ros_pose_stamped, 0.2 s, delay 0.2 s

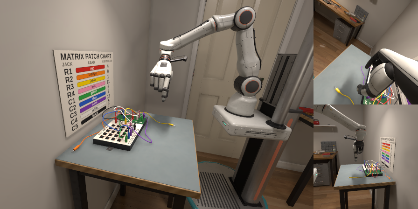R 547 113 194, -5 7 -100, 17 98 7, 47, tips 22 19 176, 22 113 178, 9 61 106, -15 58 93, -31 56 85. Base. Camera 587 861 413, 0 -94 -34, -100 -3 9
pose: {position: {x: 0.5470, y: 0.1129, z: 0.1935}, orientation: {x: -0.082, y: -0.996, z: -0.035, w: 0.027}}
gripper: {position: 0.0465}
thumb: {thumb_x: 0.0215, thumb_y: 0.0194, thumb_z: 0.1763}
index: {index_x: 0.0217, index_y: 0.1129, index_z: 0.1778}
middle: {middle_x: 0.0088, middle_y: 0.0615, middle_z: 0.1057}
ring: {ring_x: -0.0146, ring_y: 0.0576, ring_z: 0.0933}
little: {little_x: -0.0306, little_y: 0.0557, little_z: 0.0846}
base: {forward: 0.0000, left: 0.0000, turn_left: 0.000}

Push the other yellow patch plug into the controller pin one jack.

pose: {position: {x: 0.5067, y: 0.0876, z: 0.1032}, orientation: {x: -0.091, y: -0.975, z: -0.028, w: 0.201}}
thumb: {thumb_x: 0.0215, thumb_y: 0.0195, thumb_z: 0.1761}
middle: {middle_x: 0.0088, middle_y: 0.0615, middle_z: 0.1058}
ring: {ring_x: -0.0147, ring_y: 0.0575, ring_z: 0.0935}
little: {little_x: -0.0300, little_y: 0.0564, little_z: 0.0840}
base: {forward: 0.0000, left: -0.0001, turn_left: 0.000}
